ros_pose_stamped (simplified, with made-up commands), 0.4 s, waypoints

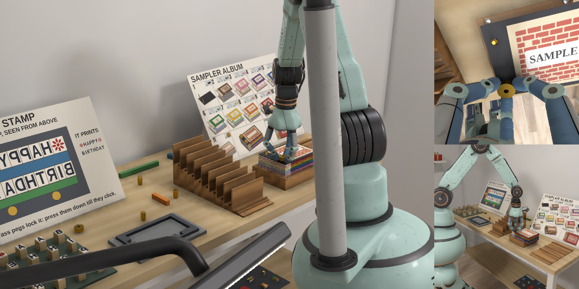R 297 -311 92, 0 0 -100, -81 -58 0, 19, tips 0 -18 146, 15 9 146, -15 9 146. Base. Camera -511 1205 821, 52 -76 -38, -82 -57 1
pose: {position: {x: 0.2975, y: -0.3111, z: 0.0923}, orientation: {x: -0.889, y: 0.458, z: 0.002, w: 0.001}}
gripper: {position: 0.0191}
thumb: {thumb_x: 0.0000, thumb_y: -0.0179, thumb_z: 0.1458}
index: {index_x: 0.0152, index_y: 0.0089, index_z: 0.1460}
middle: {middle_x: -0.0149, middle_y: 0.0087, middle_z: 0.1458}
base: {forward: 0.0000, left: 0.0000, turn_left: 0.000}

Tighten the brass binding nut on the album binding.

pose: {position: {x: 0.2977, y: -0.3110, z: 0.0922}, orientation: {x: -0.603, y: 0.798, z: -0.002, w: -0.001}}
gripper: {position: 0.0044}
thumb: {thumb_x: 0.0000, thumb_y: -0.0118, thumb_z: 0.1436}
index: {index_x: 0.0051, index_y: 0.0039, index_z: 0.1412}
middle: {middle_x: -0.0064, middle_y: 0.0024, middle_z: 0.1418}
